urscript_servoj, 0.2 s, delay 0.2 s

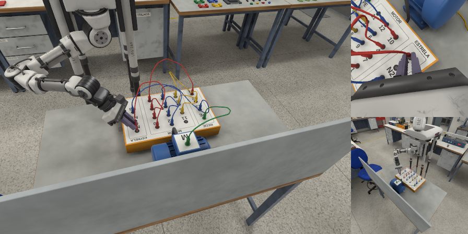R joints 75 74 -87 132 86 -61 -9, 657 78 96, 30 59 -75, 90 -44 1, 11. Torso joints 606. Base. Camera 1209 53 746, -63 23 -74, 29 96 5
servoj([1.3097, 1.2983, -1.5226, 2.3101, 1.4934, -1.0715, -0.1539])
rq_move(230)
set_torso([0.606])
set_base([0.000, 0.000, 0.0000])

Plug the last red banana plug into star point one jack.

servoj([1.3118, 1.2830, -1.5560, 2.2993, 1.4685, -1.0663, -0.1663])
rq_move(255)
